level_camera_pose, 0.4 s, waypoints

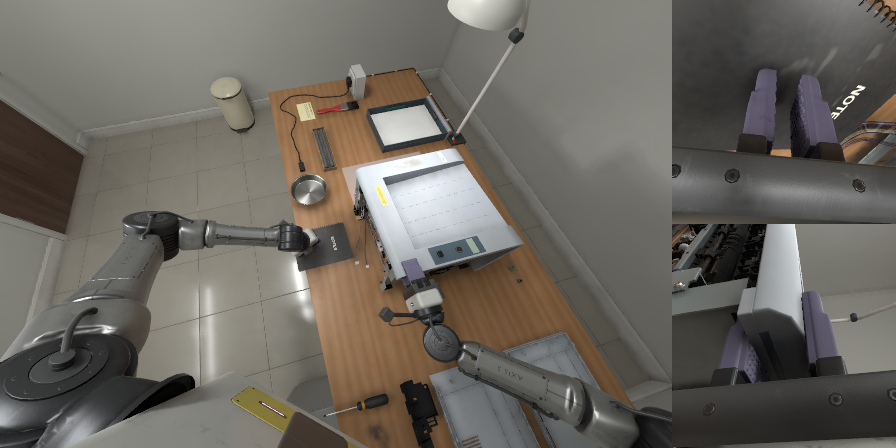R 183 563 132, -25 8 96, -1 -100 7, 27. L -89 797 269, 28 94 20, 77 -34 53, 15. Base. Head 24 66. Camera 827, 0 91 41, 100 0 0
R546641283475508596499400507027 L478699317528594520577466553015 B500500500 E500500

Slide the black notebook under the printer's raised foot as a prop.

R545637282475506597498400506000 L480701299528594520577466553015 E499500
